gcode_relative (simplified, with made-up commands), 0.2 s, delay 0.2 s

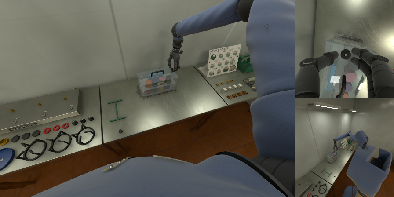R 963 -277 218, 0 0 -100, -90 -43 0, 36, tips 0 -30 176, 15 28 178, -15 29 178. Base. Head -2 54. Camera 133 -9 883, 58 -2 -81, -4 -100 0

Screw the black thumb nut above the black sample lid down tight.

G91 G1 X-1.1 Y0.0 Z0.1 A0.0 B0.2 C20.5 S34.9
